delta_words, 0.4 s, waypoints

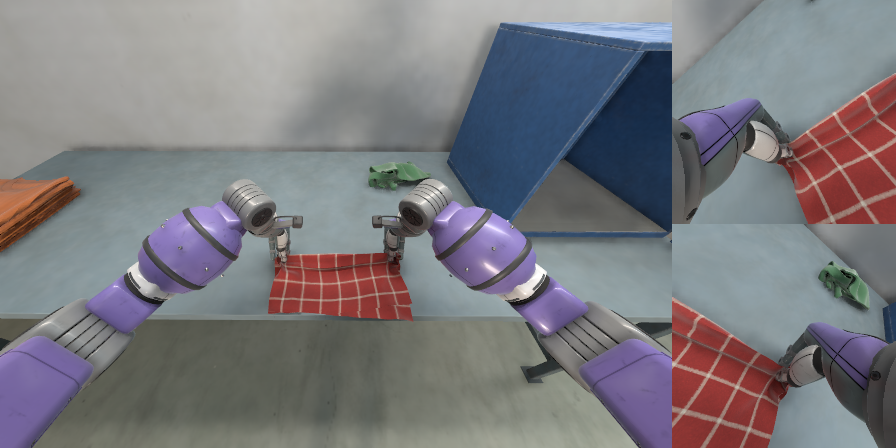R 141 470 352, 0 96 -27, 0 27 96, 0, tips 15 44 124, 22 53 126, 3 48 126, -12 47 122. L -136 470 351, 1 96 -27, 0 -27 -96, 0, tips 17 -43 124, 21 -54 127, 4 -46 125, -13 -47 122. Base. Head 0 45. Camera 1305, 0 71 71, 100 0 0

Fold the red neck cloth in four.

R down 6 away 27 tipnear 8t507542473i497473485m502485491r500501500 L down 5 away 28 tipnear 8t505458473i497530484m502512493r500500500 B500500500
